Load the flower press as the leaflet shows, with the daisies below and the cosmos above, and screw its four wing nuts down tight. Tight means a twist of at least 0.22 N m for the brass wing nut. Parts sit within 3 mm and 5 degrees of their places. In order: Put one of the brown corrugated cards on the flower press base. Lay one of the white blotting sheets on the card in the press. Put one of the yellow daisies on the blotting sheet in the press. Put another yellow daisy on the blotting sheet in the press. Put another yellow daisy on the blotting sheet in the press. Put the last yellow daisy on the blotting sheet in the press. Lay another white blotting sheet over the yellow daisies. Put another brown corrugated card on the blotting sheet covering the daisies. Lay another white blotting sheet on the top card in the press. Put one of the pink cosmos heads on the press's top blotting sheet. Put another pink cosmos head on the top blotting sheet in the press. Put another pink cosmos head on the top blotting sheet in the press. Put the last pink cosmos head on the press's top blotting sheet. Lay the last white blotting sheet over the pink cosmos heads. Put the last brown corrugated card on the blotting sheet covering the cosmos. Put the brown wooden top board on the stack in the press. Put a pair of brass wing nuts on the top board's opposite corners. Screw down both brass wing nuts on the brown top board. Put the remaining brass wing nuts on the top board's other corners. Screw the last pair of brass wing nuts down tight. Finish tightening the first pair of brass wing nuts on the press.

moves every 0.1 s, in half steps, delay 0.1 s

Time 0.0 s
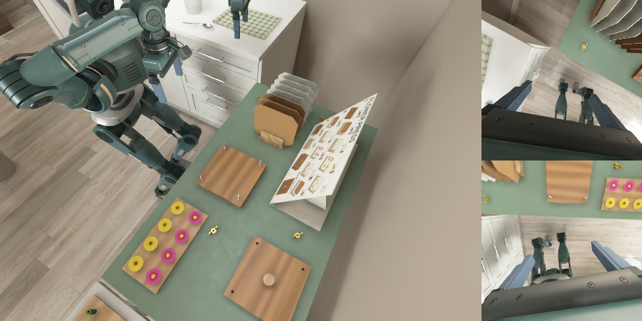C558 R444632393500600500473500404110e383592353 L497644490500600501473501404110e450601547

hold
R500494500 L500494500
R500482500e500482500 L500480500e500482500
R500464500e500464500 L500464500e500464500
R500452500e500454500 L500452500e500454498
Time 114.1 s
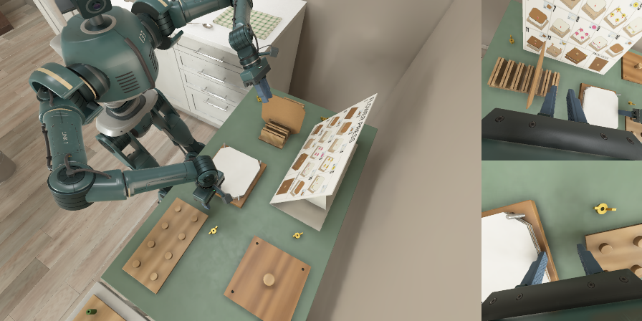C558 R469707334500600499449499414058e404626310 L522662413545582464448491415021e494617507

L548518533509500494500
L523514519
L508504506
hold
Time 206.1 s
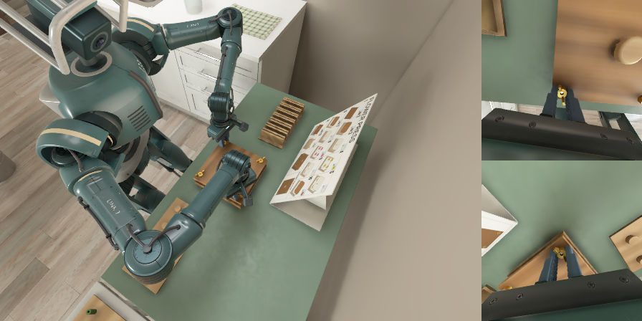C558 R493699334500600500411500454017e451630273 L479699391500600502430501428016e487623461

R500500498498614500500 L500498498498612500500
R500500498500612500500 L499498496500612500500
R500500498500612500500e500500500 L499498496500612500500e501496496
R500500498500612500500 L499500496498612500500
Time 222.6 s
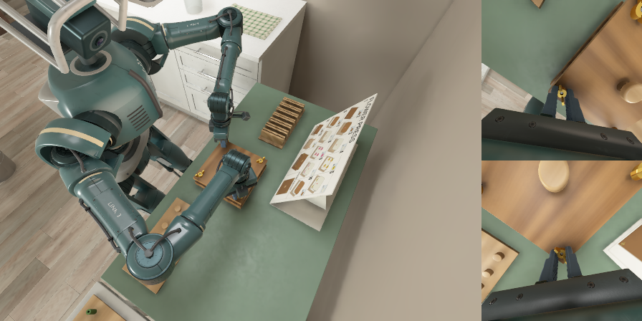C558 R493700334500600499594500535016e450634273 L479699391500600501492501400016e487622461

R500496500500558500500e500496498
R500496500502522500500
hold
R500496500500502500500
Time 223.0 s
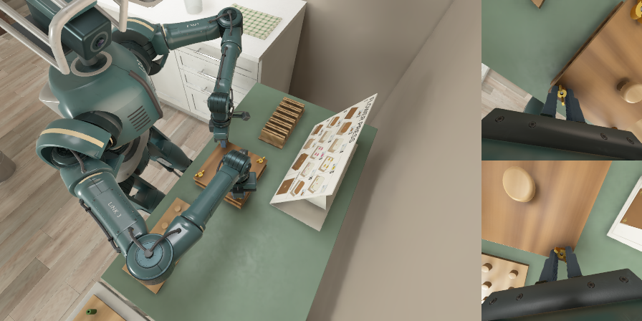C558 R493700334500600500600500501016e450634273 L479699391500600501492501400016e487623461

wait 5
R500494500
hold
hold
R500494500500534500500
R500494500500564500500
R500496500500550500500
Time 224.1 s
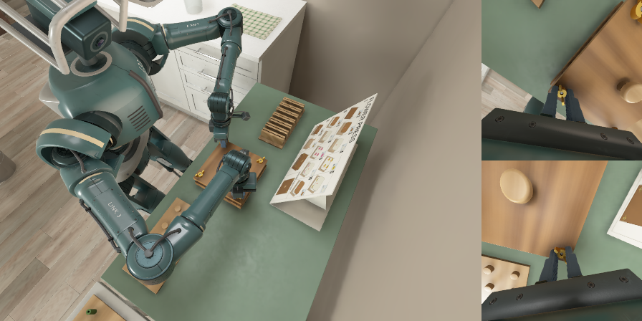C558 R493700334500600499600500491016e451635273 L479699391500600501492501400016e487623461

hold
hold
hold
R500494500500502500510
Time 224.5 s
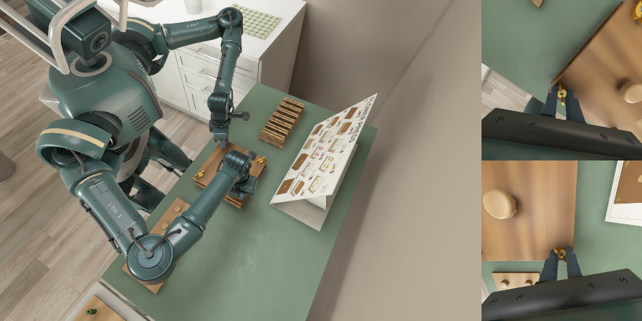C558 R493700334500600499595500470016e450635273 L479699390500600501492501400016e487623461

R500494500500502500508
R500496498500500500500
hold
R498504500500476500530
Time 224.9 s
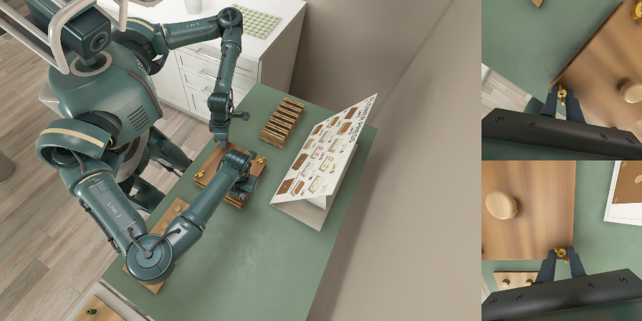C558 R493699334500600500595500469024e450635273 L479699390500600501492501400016e487623461

R498502500500432500500
R500500500500400500500e500492498
R500500500500392500500
R500500500500392500500
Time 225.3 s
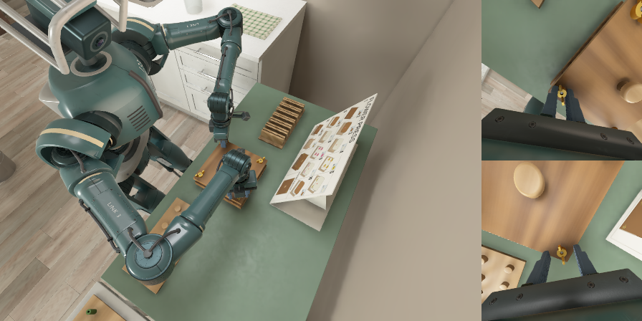C558 R493699334500600500597500522050e450634273 L479699390500600501492501400016e487623461

R500500500500390500500
R500500500500390500500e502490501
R500500500500390500500
R500498500500390500500
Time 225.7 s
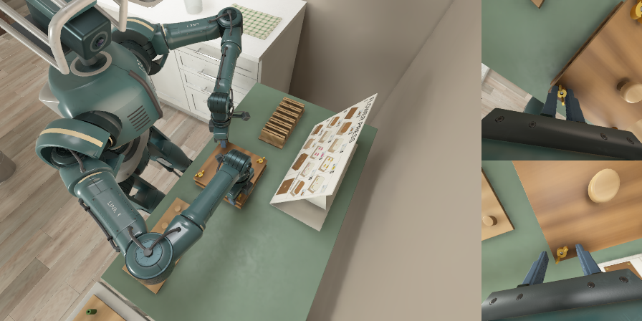C558 R493699334500600500550500586054e451633273 L479699390500600501492501400016e487622461

R500500500500390500500
R500500500500392500500
R500500498500392500500e500490498
R500500498500390500500
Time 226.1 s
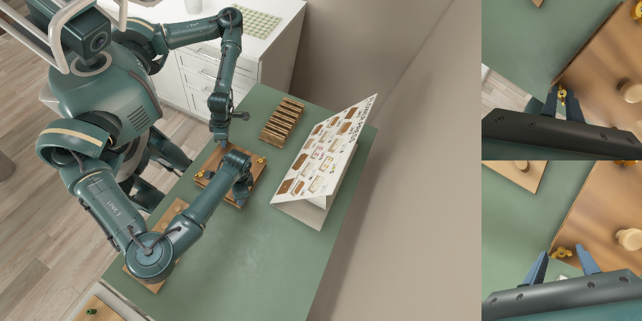C558 R493699334500600499471501596054e451632273 L479699390500600501492501400016e487622461

R500498500500390500500
R500500500500390500500
R500500500502390500500
R500500500502416500500
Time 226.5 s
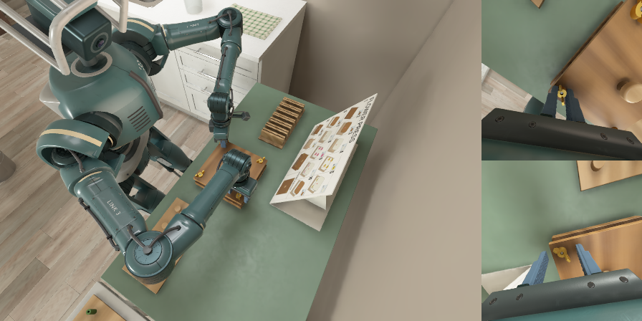C558 R493699334500600499410500544054e451631273 L479699390500600501492501400016e487623461

R500500500500460500500e503492503
hold
hold
R498500500500500500460
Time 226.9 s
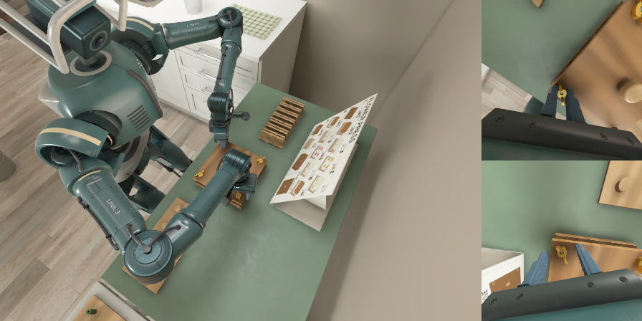C558 R493699334500600499401500517054e451630273 L479699390500600501492501400016e487622461

R500500500500500500460
R500500500500500500460
R500500500500500500460
R500500500500500500467
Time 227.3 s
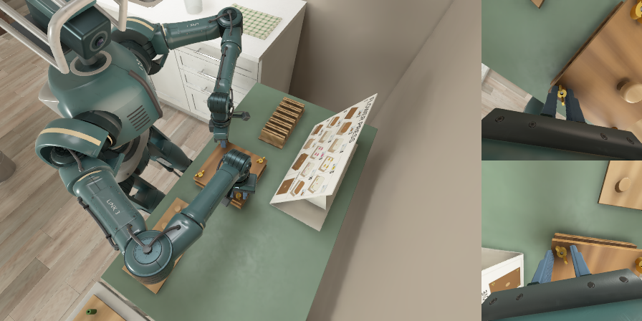C558 R493699334500600499401500517028e451630273 L479699390500600501492501400016e487622461

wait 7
R500502500
R500504500
hold
hold
R500504500500528500500
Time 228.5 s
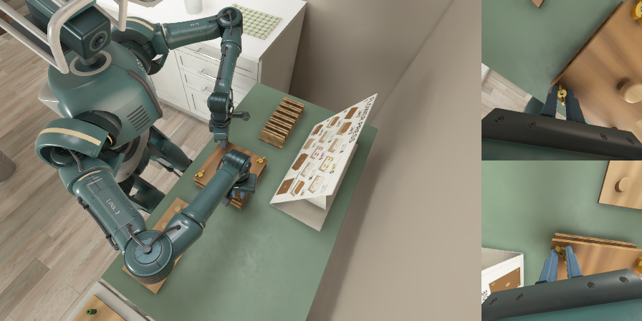C558 R493699334500600499402500517016e451630273 L479699390500600501492501400016e487622461

R500504500500558500500
R500504498500570500500
R500504498500566500500
R500502498500544500500
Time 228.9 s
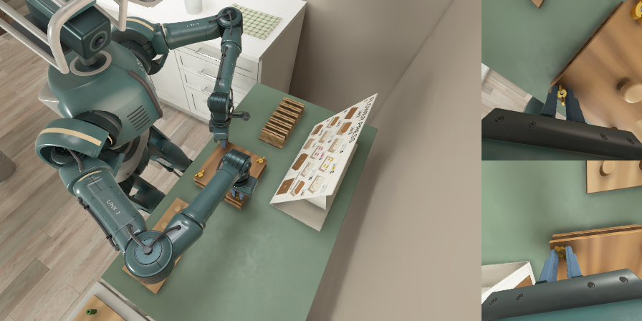C558 R493699334500600499412500548016e451631273 L479699390500600501492501400016e487622461

hold
hold
hold
R500502498500544500500
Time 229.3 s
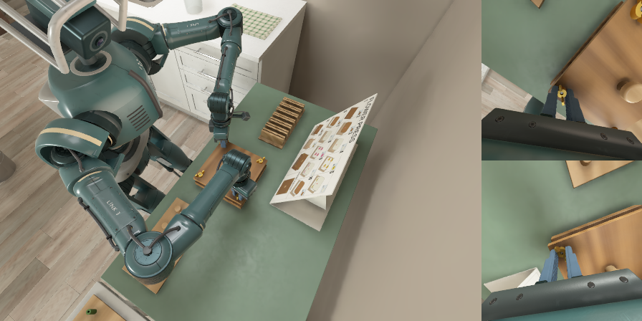C558 R493699334500600500423500564016e451631273 L479699390500600501492501400016e487622461

R500502498500580500500
R500502498500560500500
R500502500500522500500
hold
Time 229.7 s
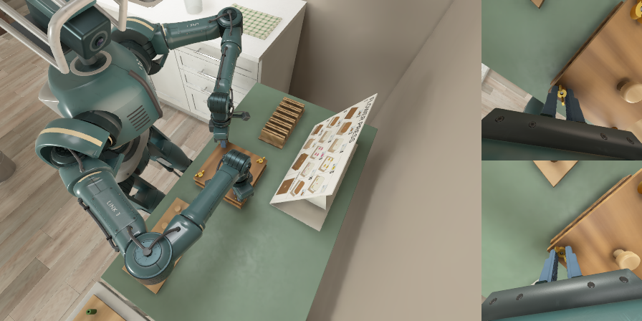C558 R493699334500600500451500587016e451632273 L479699390500600501492501400016e487622461

hold
R500502500500544500500e503498503
R500502498500580500500
R500502498500560500500
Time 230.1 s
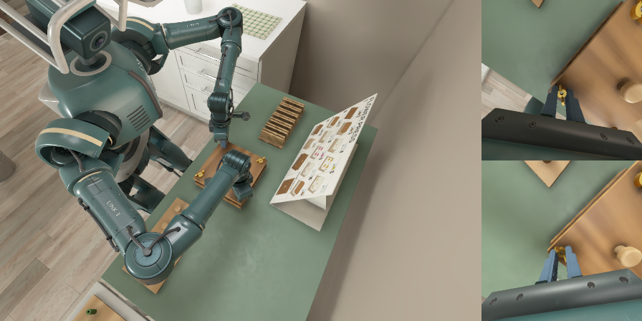C558 R493699334500600500463500593016e451632273 L479699390500600501492501400016e487622461

hold
R500502500500506500500
hold
hold
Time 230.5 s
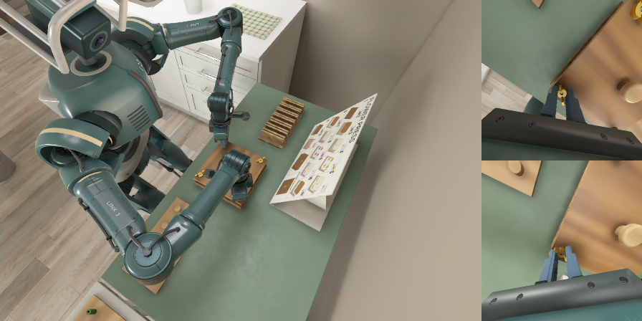C558 R493699334501600500489500599016e450632273 L479699390500600501492501400016e487622461

R500502500500540500500
R500502500500572500500
R500502500500554502500
R500502500500522502500
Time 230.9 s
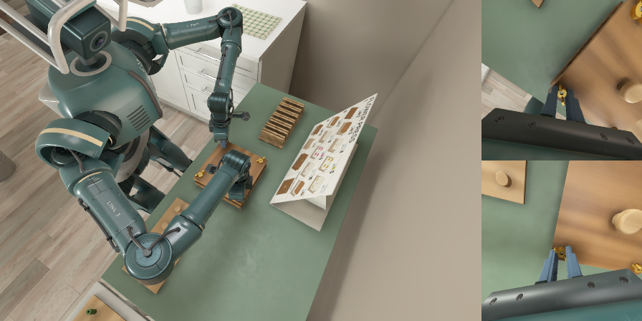C558 R493699334501600500515500599016e450633273 L479699390500600501492501400016e487622461

hold
hold
R500502498500534500500e500498500
R500502498500562500500
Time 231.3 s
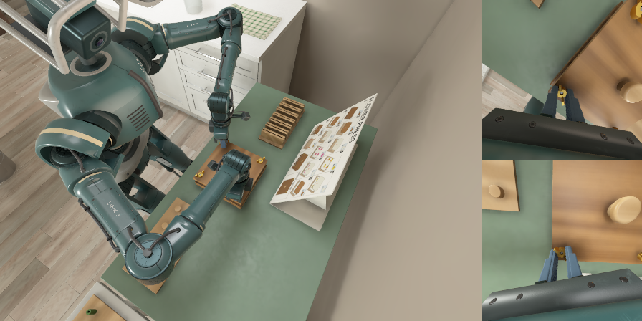C558 R493699334500600500524500597016e450633273 L479699390500600501492501400016e487622461

R500502500500548500500
hold
hold
hold
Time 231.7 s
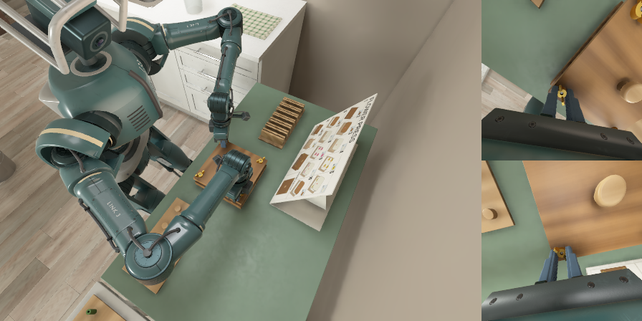C558 R493699334500600500551500586017e450633273 L479699390500600501492501400016e487623461

R500502498500536500500
R500502498500564500500
R500502498500548500500
hold
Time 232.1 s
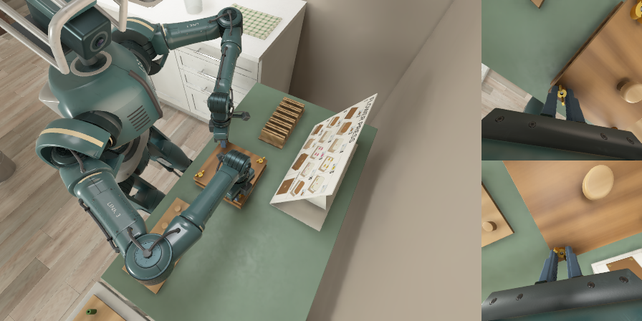C558 R493699334500600500569500572017e450634273 L479699390500600501492501400016e487623461

hold
hold
R500502500500536500500
R500502500500564500500e503498503
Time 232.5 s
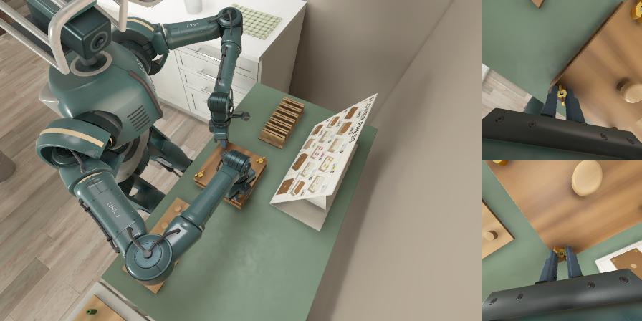C558 R493699334501600500574500567017e450634273 L479699390500600501492501400016e487623461

R500502498500550500500
hold
hold
hold
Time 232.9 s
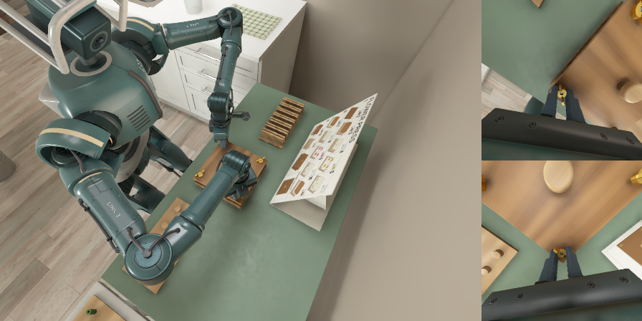C558 R493699334501600500591499542017e450634273 L479699390500600501492501400016e487622461

R500502500500536500500
R500502500500564502500
R501502498500552502500
R501502498500526500500
